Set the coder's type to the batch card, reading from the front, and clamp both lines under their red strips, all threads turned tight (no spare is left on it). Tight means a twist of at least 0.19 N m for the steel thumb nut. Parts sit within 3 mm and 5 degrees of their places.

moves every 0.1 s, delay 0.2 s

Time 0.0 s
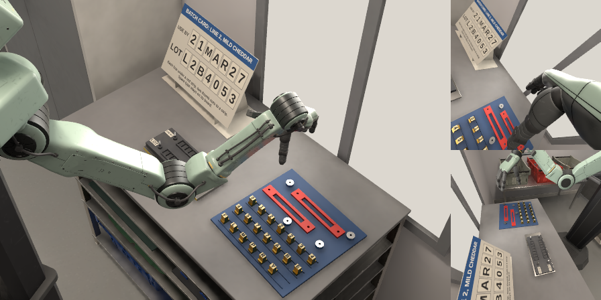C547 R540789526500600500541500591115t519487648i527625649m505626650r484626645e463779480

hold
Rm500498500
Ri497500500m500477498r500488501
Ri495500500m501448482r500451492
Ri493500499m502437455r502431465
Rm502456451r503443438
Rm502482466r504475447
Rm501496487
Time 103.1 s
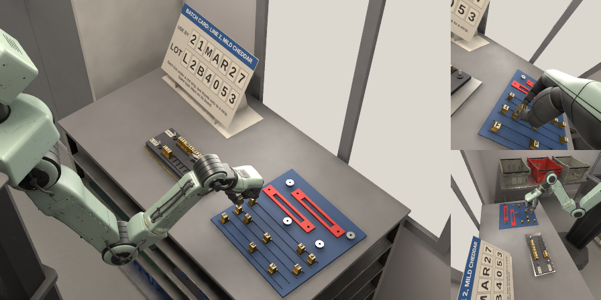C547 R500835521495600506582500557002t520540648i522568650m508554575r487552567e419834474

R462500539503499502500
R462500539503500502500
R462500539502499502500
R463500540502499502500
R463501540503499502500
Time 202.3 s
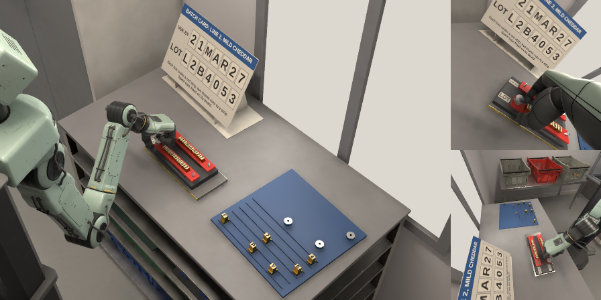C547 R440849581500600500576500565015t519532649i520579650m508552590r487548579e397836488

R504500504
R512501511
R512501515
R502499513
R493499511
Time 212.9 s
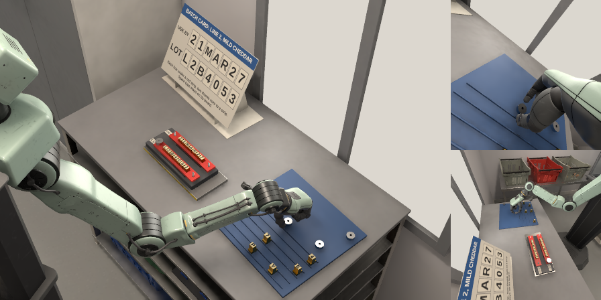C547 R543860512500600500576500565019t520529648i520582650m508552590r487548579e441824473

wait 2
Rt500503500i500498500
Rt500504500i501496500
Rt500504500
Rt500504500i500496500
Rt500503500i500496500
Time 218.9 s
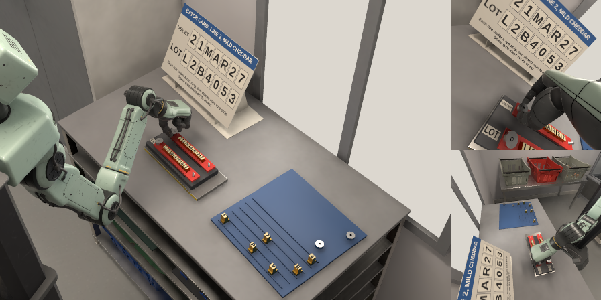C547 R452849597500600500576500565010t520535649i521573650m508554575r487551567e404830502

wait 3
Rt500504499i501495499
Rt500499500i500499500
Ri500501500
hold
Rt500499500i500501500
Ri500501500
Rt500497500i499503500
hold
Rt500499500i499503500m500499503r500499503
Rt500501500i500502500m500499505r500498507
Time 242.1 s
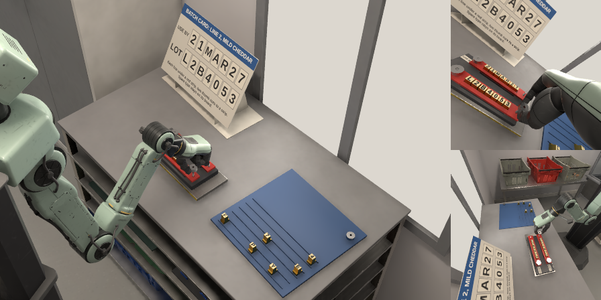C547 R469844551500600500576500565009t520537648i521576650m509554576r487551568e402838478

R499503499
R499505499
R499506500
R499505500
R500505500
R500505500
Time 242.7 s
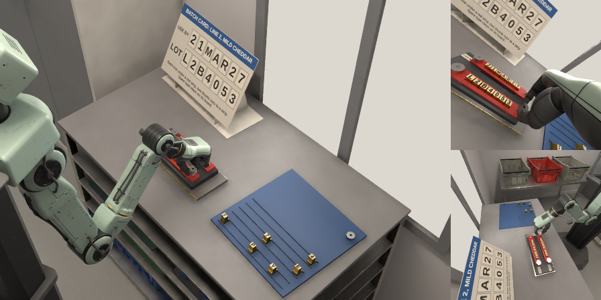C547 R469846551500600500576500565009t520537648i521576650m509554576r487551568e401838476

R500506500
R500505500
R500504500
R500503500
hold
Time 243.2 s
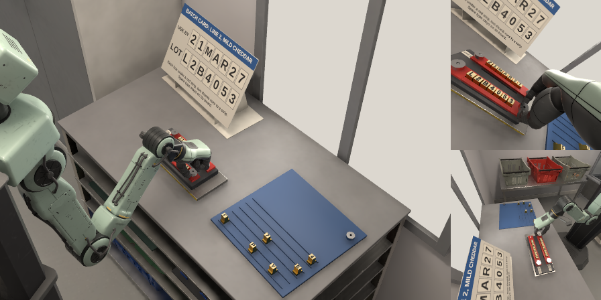C547 R469849551500600500576500565009t520537648i521576650m509554576r487551568e400838475

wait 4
Rt500505499i501494499
Rt500499500i500499500
Ri500501500
hold
Rt500499500i500501500
hold
Rt500497500i500503500
Rt500498500
Ri500501500m500500502r500499502
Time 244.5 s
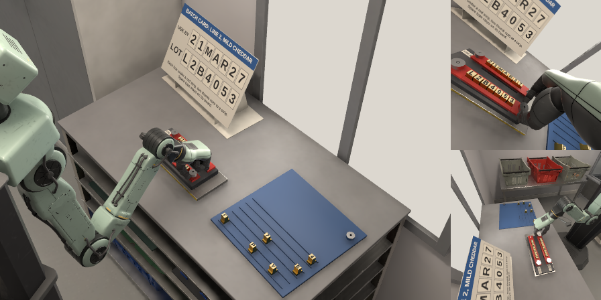C547 R469849551500600500576500565013t520534649i521579650m509554576r487551568e400838475

Rm500499507r500498506
R497500503t500499500r500499506
R493500508m499501505r500499507
R490500507m499501505r500499506
R489500501m500501504
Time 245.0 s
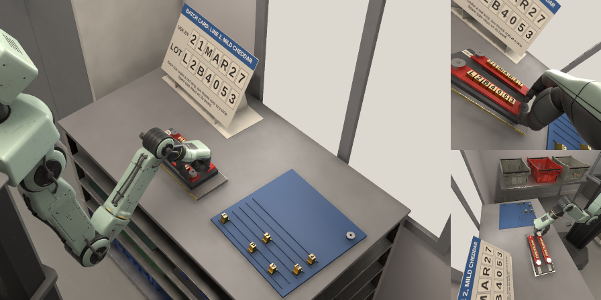C547 R468849552500600500576500565015t520532649i521580650m508553583r487549575e399838475

R493499495r500500502
R502499491m500500502r500500501
R508500489
R510501486i499498499m500499502
R509501484
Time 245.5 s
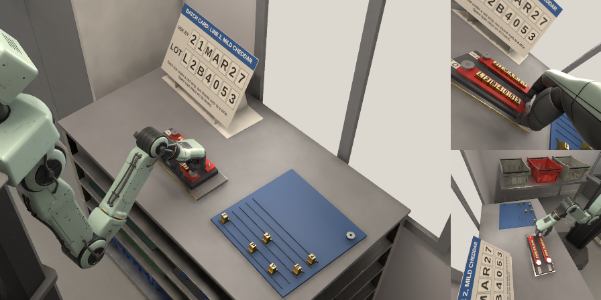C547 R466849551500600500576500565017t520532649i521584651m508553588r487548579e398839473

R506500484i500493498
R510500494i500493498m500500501
R520500511i500494499
R518500519i500499500
R503500515i500501501
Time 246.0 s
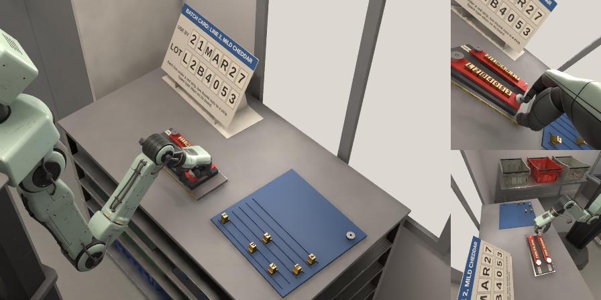C547 R473849547500600500576500565014t520532649i520578649m508553589r487548579e400838474

R491500510i500502501
R486499509
R486500512t505502500
R489500513t507504500
R489500506t507507500
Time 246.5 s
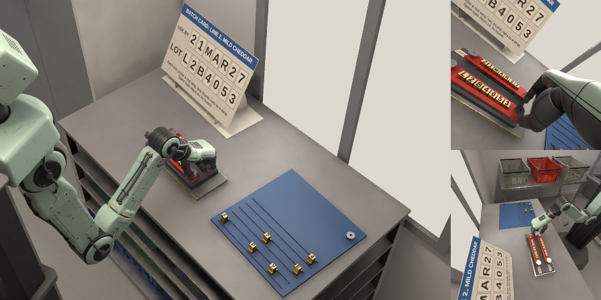C547 R471849553500600500576500565020t515528649i521580650m508553590r487548579e401838477

R485500494
R488500486t500502500
R498500486t498499500
R507500489
R511501487
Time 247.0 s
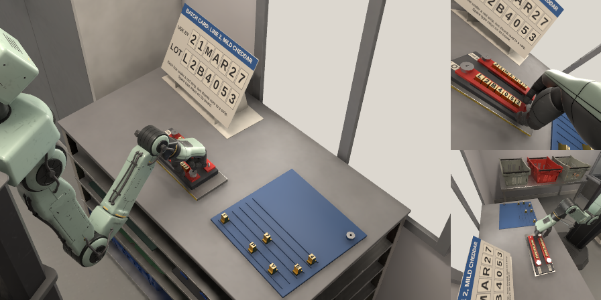C547 R465849551501600500576499565015t521533649i521582651m508553590r487548579e398839474

R510501483i499495499
R506500483
R510500494i500493498
R520500512i500494499
R518500519i500499500
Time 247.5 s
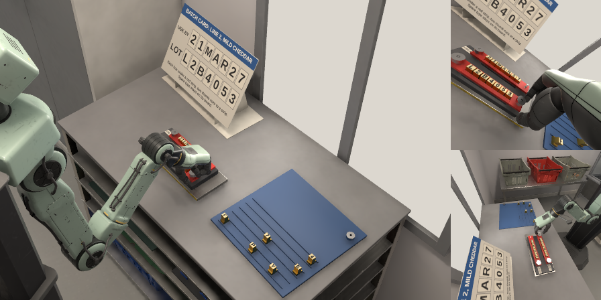C547 R470849545500600500576500565015t520532649i520580650m508553590r487548579e398839472

R503500514i499502501
R490500510
R486499510i500501500
R486500512
R489500513t507504499
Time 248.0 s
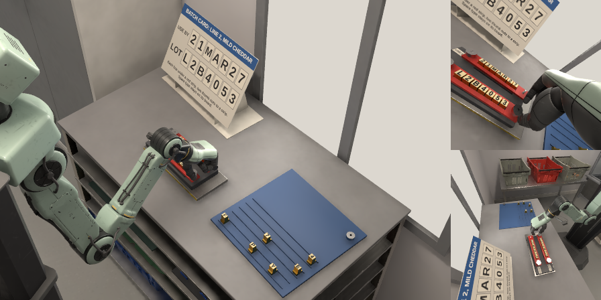C547 R472849552500600500576500565017t515530649i520580650m508553590r487548579e402838477

R489500506t507506499i500501500
R485500494t504507499
R488500486t500502500
R499500486t498499500
R507500489
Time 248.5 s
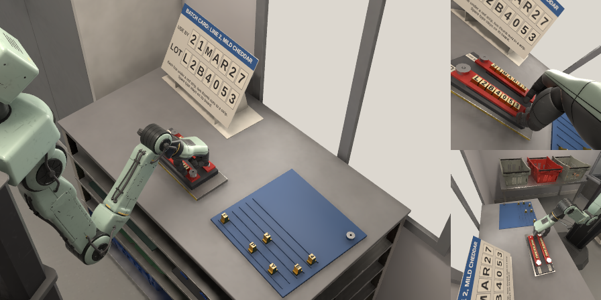C547 R465849552500600500576500565014t522534648i520580650m508553590r487548579e398838474

R510501487
R510501483i499495499
R507500483i499493499
R510500494i500492499
R520500512
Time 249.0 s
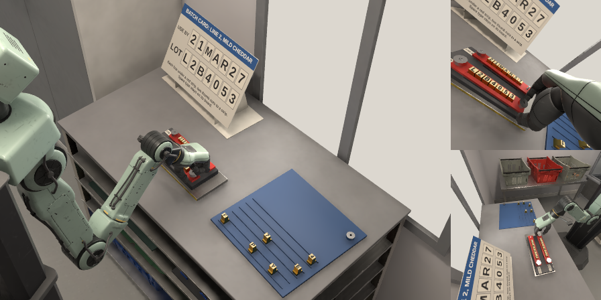C547 R469849546500600500576500565017t520532648i520584651m508553590r487548579e397839472

R518500520i500501500
R503500515
R490500509
R485499509
R486500512
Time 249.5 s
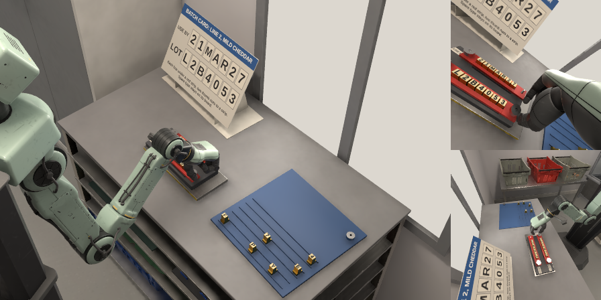C547 R474849551500600499576500565016t516531648i520579650m508553590r487548579e402838477

R490501514t506504500
R489500506t506506500
R485500493t505507500
R488500486t501503500
R498500487t498500500
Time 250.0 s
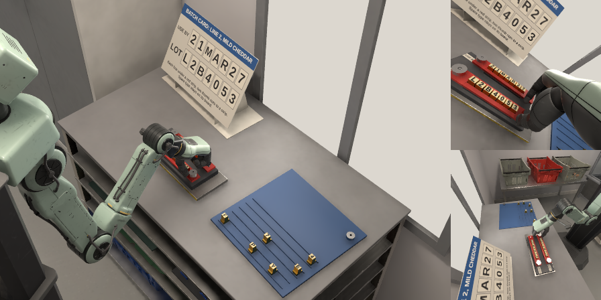C547 R467849555500600500576500565015t521532649i520580650m508553590r487548579e399838475

R507500489t498498500
R510501486
R510501483t499499500i499495499
R507500483
R503500488i500493499
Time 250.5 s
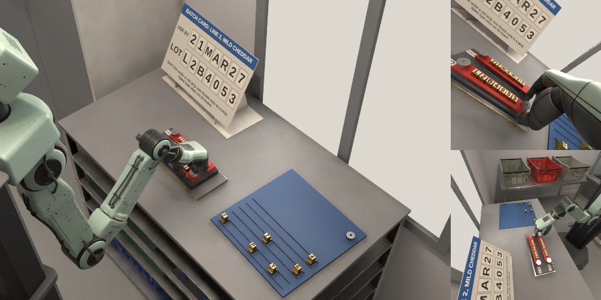C547 R468850547500600500576500565018t520532649i520585651m508553590r487548579e398839472

R501500495i500495499
Ri500499500
Ri500501500
hold
R507500506i500501500
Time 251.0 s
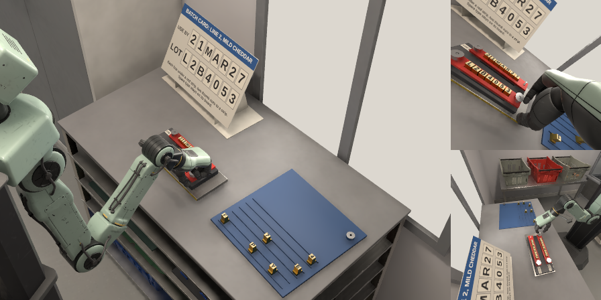C547 R469849544500600500576500565015t520532649i520579650m508553590r487548579e397839471

R518500517i500501500
R517500520
R503500514
R491499509
R486499510
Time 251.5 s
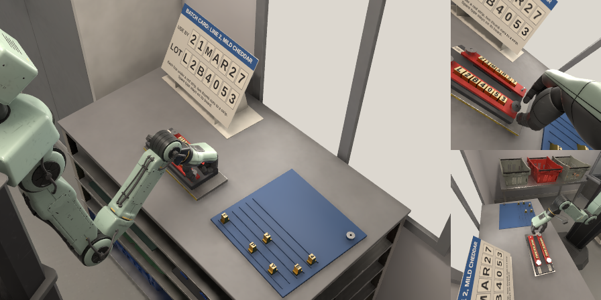C547 R474850551500600499576501565016t517531649i521580650m508553590r487548579e402838477

R486500512t505502500
R489500513t507505499
R489500506t507507499
R485500493t505507499
R488500486t501502500
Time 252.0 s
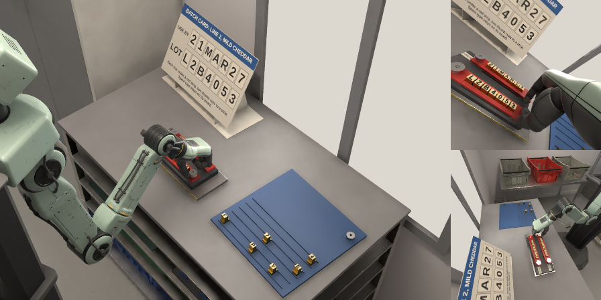C547 R468849555500600500576500565016t520531649i521580650m508553590r487548579e400838477

R499500487t498499500
R507500489
R510501486i499498500
R510501483i499496499
R507500483i499493499
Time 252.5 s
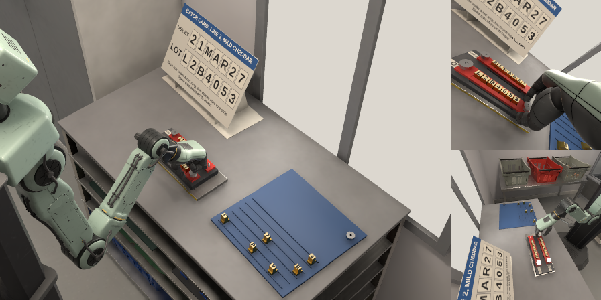C547 R467849550500600500576500565017t520533648i521585651m508553590r487548579e398839473

R510500494i500493499
R519500512
R518501520i500501500
R504500515
R490499509
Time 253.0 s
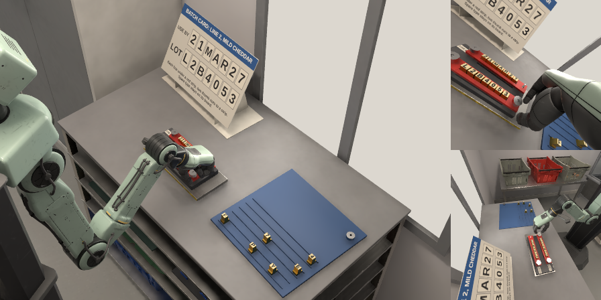C547 R474849549500600500576500565014t520532648i520579650m508553590r487548579e402838476

R485499509
R486500512
R489500514t507504500
R489500507t507506500
R486500493t505507499
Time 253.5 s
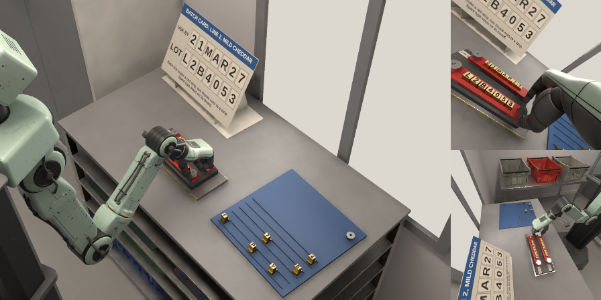C547 R469850554500600500576500565020t517527649i520580650m508553590r487548579e401838477

R488500485t500502500
R498500486t498499500
R507500489
R510501487t498499500
R510501484i499495499
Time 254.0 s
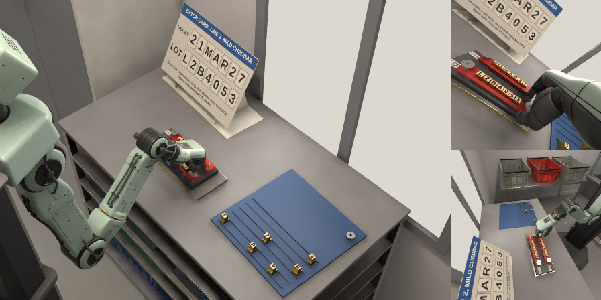C547 R466849551500600500576499565017t521532649i521584651m508553590r487548579e398839473

R507500483i499493499
R510500493i500493499
R519500511i500495499
R518500520i499500500
R504500515i500502500
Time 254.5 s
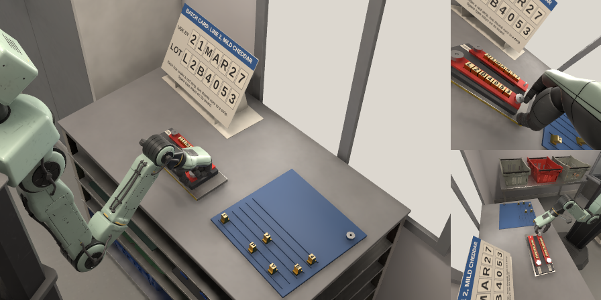C547 R473850547500600500576500565014t519532649i520578650m508553590r487548579e400838474

R490500510
R485499509i500501500
R486500512t506501500
R490500514t507504500
R489500506t507506499
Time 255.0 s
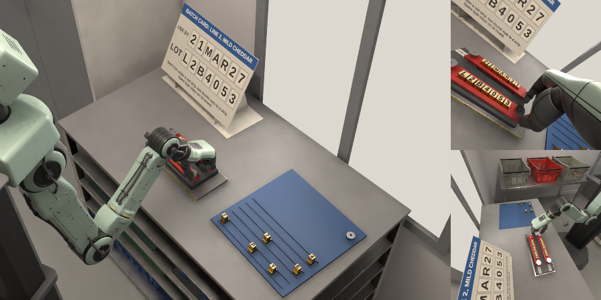C547 R470850553500600500576500565020t515527649i520580650m508553590r487548579e401838477

R485500493t505507499
R488500486t501503499
R498500487t498500500
R507500489t497498500
R510501486
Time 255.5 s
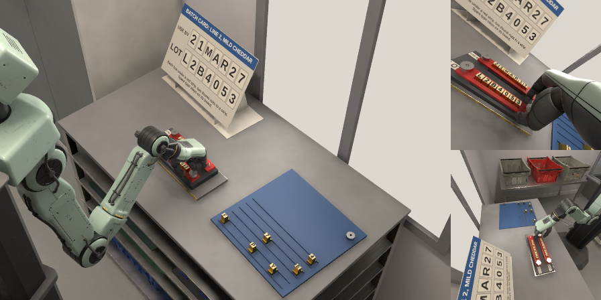C547 R465850552501600500576499565014t522534648i521581650m508553590r487548579e397839473

R510501483i499496500
R507501483i499493499
R510500494i500492499
R520500512
R518500520i500501500
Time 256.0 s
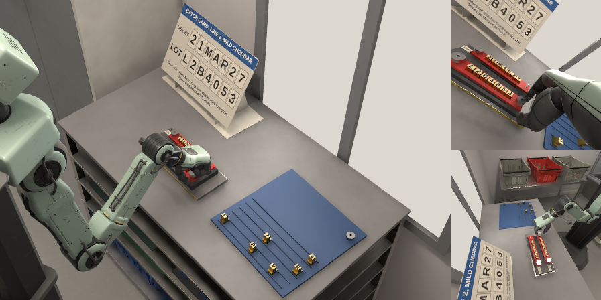C547 R469850545500600500576500565015t520532648i520580650m508553590r487548579e398839472

R503500515
R490499509
R486499509
R486500512t505502501
R489500513t507505500
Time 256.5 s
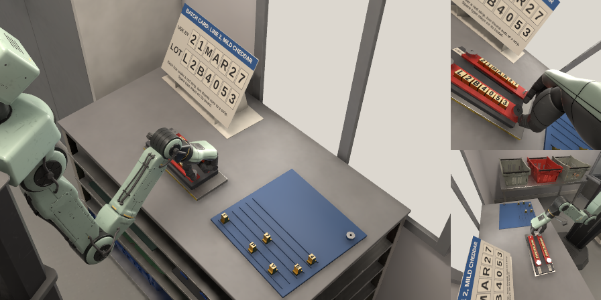C547 R472850552500600500576500565019t515528648i520580650m508553590r487548579e401838477

R493500510
R498500505t504507499
Rt500503500
Rt499500500
Rt498499500
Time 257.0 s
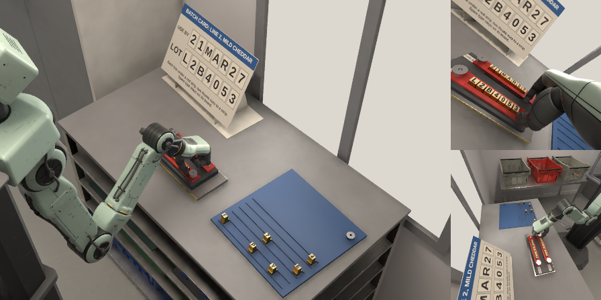C547 R468850556500600500576500565014t522533648i520580650m508553590r487548579e401838478

R495500496t498498500
R487500488t498499500
R489500485
R499500487
R507500489
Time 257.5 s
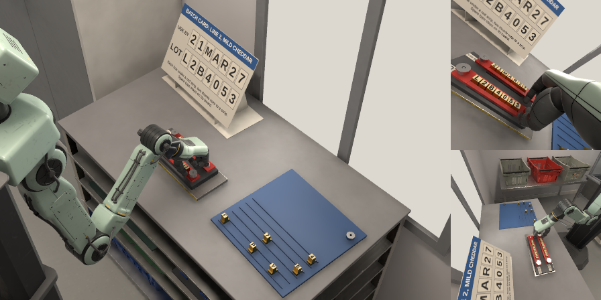C547 R465850552500600500576500565015t519532649i520580650m508553590r487548579e398838474

R510501487
R509501484i499495499
R506500483i499493499
R510500493i500493499
R520500511i500494499
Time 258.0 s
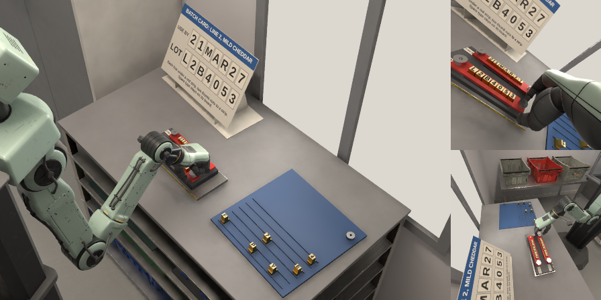C547 R469850546500600500576500565017t519532649i520584651m508553590r487548579e397839471

R518500520i500499500
R504500515i500502500
R491500510
R486499510t502501500
R486500512t506501500
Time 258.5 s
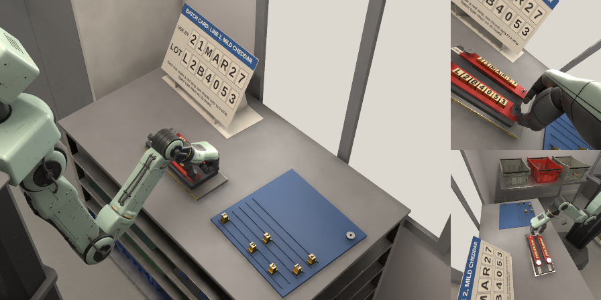C547 R474850551500600499576500565015t516531648i520579650m508553590r487548579e402838477

R489500513t508504500
R488500507t508506499
R485500494t506508499
R488500486t500502500
R499500486t498499500
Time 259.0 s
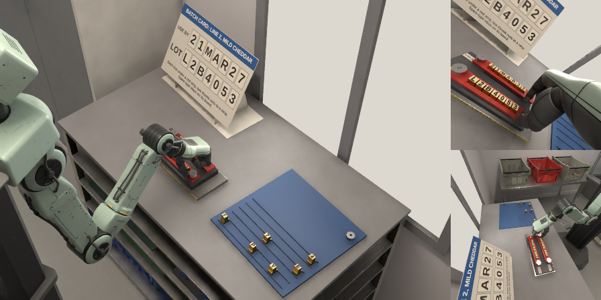C547 R467850555500600500576500565015t522532648i521580650m508553590r487548579e399838475

R507500488t497498500
R510501487
R510501483i499496499
R507500482i499493499
R506500491i500492499
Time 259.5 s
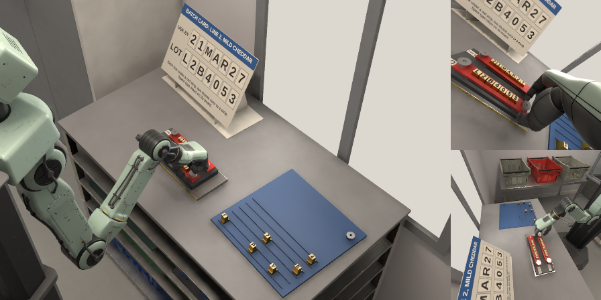C547 R468850548500600500576500565018t520532648i520585650m508553590r487548579e397839472

R509500506
R508500512i500499500
R504501507i500502500
hold
R500499499
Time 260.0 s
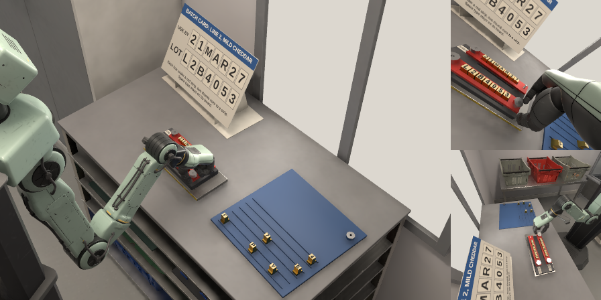C547 R472850548500600500576500565015t520532648i520579650m508553590r487548579e400838474

hold
R500497500t499498500i499503500
R500490500
R505483498500501500500t500498500
R514479494500502500500
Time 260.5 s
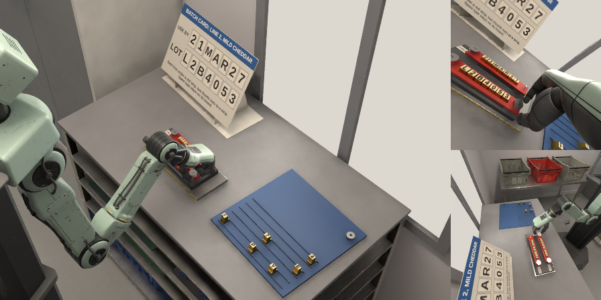C547 R472848548500600500576500565018t519530648i520582650m508553590r487548579e400838475

R527481489500503500500
R540485484500505500500
R547490481500506500500
R549494480500506500500
R549497480500506500500
